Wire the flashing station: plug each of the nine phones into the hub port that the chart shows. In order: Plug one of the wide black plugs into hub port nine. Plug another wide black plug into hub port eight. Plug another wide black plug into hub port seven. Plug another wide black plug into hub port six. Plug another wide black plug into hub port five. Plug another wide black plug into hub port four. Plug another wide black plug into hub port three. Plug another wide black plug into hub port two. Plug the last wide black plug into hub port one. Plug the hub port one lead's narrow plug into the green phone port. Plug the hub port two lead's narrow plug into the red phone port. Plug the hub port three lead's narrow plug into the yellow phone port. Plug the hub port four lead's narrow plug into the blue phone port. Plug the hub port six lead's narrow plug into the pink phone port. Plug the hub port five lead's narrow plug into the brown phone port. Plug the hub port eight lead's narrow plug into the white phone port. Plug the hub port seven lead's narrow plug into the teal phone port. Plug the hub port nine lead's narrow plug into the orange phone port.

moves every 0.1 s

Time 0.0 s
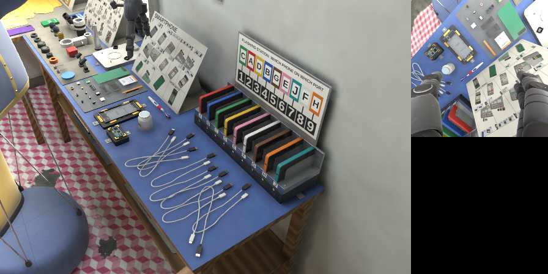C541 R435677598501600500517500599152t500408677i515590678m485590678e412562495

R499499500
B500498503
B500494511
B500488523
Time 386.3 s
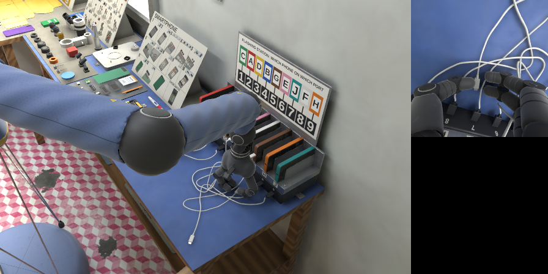C541 R526745468500600503419498559016t500480659i515519660m485519660e473611384

hold
hold
R501498496499498499500
R503499493499496498500
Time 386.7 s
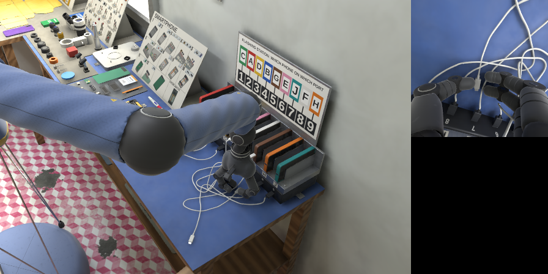C541 R527745467500600502418499557016t500480659i515519660m485519660e473611384

R502500494499496498500
R500501497499498498500
R499501500498500497500
R498501501
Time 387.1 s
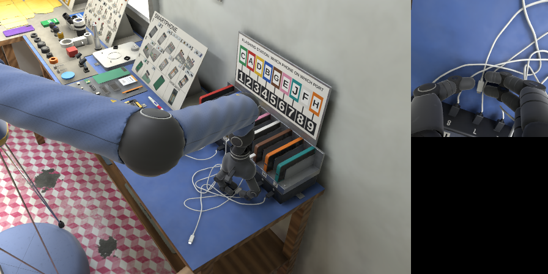C541 R528746466503600501417502555016t500480659i515519660m485519660e473611383

R496499503498500497500
R494498504497500496500
R492498505497500495500m500499501
R493497505497500496500
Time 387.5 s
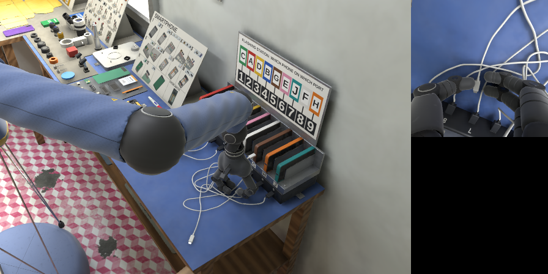C541 R526746467509600497417509555015t500480659i515518659m485519660e473611384

R496496503500499499500i500501501
R499496501502497503500
R504497496504494507500
R507498495505491508500
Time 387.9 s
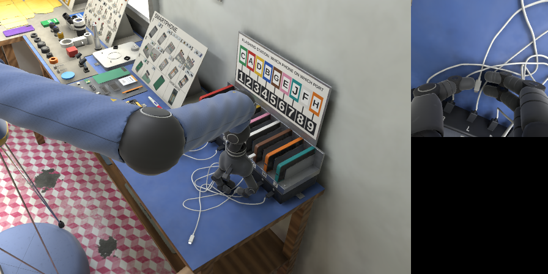C541 R526745467503600501413502550016t500480659i515519660m485518661e473611384

R505500495504493506500m500501499
R501501498
R498501501
R497501502
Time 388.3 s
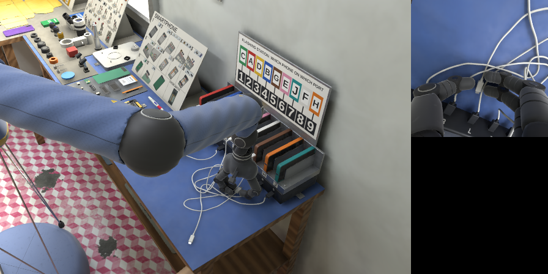C541 R527746467499600503411498546016t500480658i515519660m485519660e473611383

hold
hold
R498497500
R498496500500501500500
R499496500499507499500
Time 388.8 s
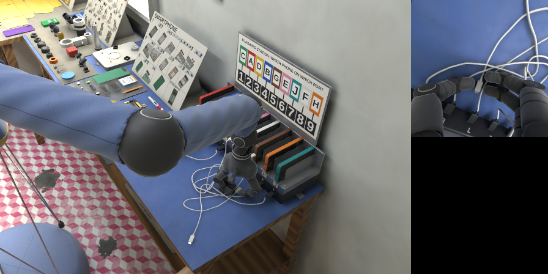C541 R527746467499600503411498546016t500480659i515519660m485519660e473611383

R500497500499513499500
R500498500500510499500
R500499499500504500500
R500500500
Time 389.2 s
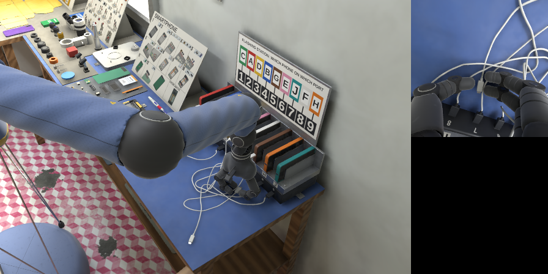C541 R527746467501600503418499557016t500480659i515519660m485519660e473612383

R500500501
R499500501m500499500
hold
hold
